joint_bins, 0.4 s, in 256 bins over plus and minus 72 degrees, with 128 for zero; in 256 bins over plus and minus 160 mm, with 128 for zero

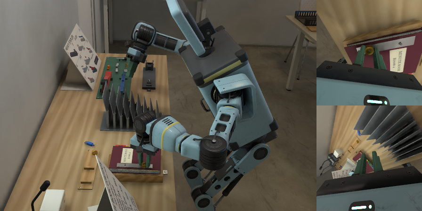R joints 123 42 -64 125 87 -89 -55, 457 -103 1066, 38 33 -86, -56 -66 -50, 18. L joints 107 66 -80 119 -95 91 -73, 437 318 859, -1 0 -100, 81 -58 0, 23. Torso joints 368. Base. Camera 633 1624 1916, -16 -85 -51, -99 16 4

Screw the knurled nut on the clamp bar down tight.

128 128 128 128 128 128 128 41 129 128 126 128 128 128 73 0 129 128 128 128
